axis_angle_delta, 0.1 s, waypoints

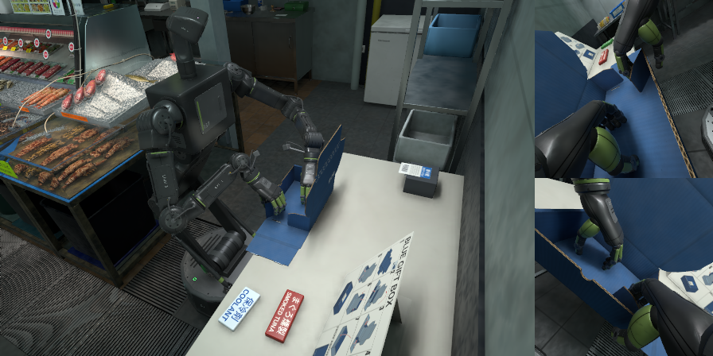R 372 -79 39, -1 1 -100, 99 13 -1, 43, tips 15 18 124, 21 79 125, 4 73 125, -12 72 122, -28 75 110. L 449 51 17, -4 -2 -100, -33 94 0, 59, tips 15 -9 124, 21 -83 125, 4 -82 125, -13 -84 121, -27 -86 109. Base. Camera 849 -871 870, -42 68 -60, 88 48 -7

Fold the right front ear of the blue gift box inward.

right position: 0.4 -1.7 0.0; rotation: 0.05 -0.09 -0.99 1.4; gripper: 5.4; thumb: 0.0 -0.5 0.0; index: 0.0 0.3 -0.1; middle: 0.0 0.5 0.0; ring: 0.0 0.7 0.0; little: 0.0 0.6 0.0
left position: -0.4 0.3 -1.4; rotation: 0.32 0.76 0.57 1.2; thumb: 0.0 -0.2 0.0; index: 0.0 0.0 0.0; middle: 0.0 -0.5 0.2; ring: 0.0 0.1 0.0; little: 0.0 0.1 0.1
base: 0.0 0.0 0.0
